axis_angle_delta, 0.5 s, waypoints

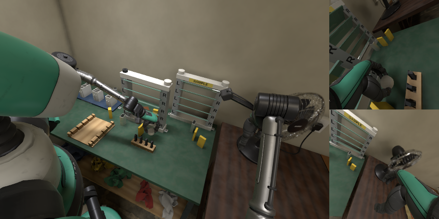R 599 -174 361, 1 -2 -100, 96 27 1, 66, tips 15 6 125, 23 87 126, 6 87 126, -10 40 66, -21 39 60. L 508 245 64, 2 -1 -100, -96 29 -2, 30, tips 15 -24 124, 24 -70 126, 6 -69 125, -10 -40 59, -21 -40 54. Base. Camera 159 -281 721, 50 61 -62, 82 -57 10

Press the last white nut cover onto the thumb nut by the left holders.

right position: 0.0 0.0 0.0; gripper: 6.5; thumb: 0.0 0.0 0.0; index: 0.0 0.0 0.0; middle: 0.0 0.0 0.0; ring: 0.0 0.0 -0.1; little: 0.0 0.0 0.0
left position: -2.5 2.3 10.8; rotation: -0.01 0.04 1.00 14.5; gripper: 1.7; thumb: 0.1 -1.5 -0.4; index: -0.2 0.9 -0.2; middle: 0.0 0.7 -0.2; ring: 0.0 -0.2 -0.3; little: 0.0 -0.2 -0.3
base: 0.0 0.0 0.0
